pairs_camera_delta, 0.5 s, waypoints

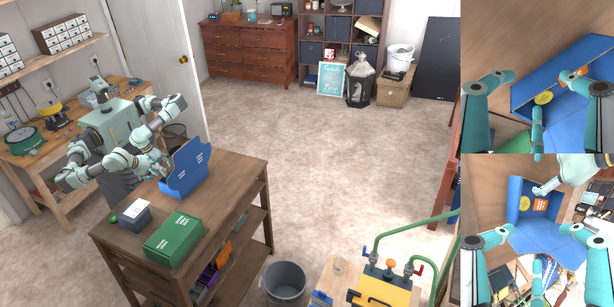R -350 75 1619, 46 23 86, 57 -82 -8, 78, tips 0 -47 146, 41 23 147, -40 23 146. L -356 94 1841, 44 74 51, 56 -67 49, 78, tips 0 47 147, 41 -23 147, -41 -23 147. Base. Camera 2053, -13 -79 -60

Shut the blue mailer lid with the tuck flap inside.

R: position x=+33 y=-3 z=-47 rotation rx=+35.5 ry=+7.7 rz=+26.8 grip=-1 thumb thumb_x=+0 thumb_y=+0 thumb_z=+0 index index_x=+0 index_y=+0 index_z=+0 middle middle_x=+1 middle_y=+0 middle_z=+0 | L: position x=+6 y=+14 z=+20 rotation rx=+1.4 ry=+10.4 rz=+8.3 grip=-1 thumb thumb_x=+0 thumb_y=+0 thumb_z=+0 index index_x=+0 index_y=-1 index_z=+0 middle middle_x=+0 middle_y=+0 middle_z=+0 | base forward=+0 left=+0 turn_left=+0.0
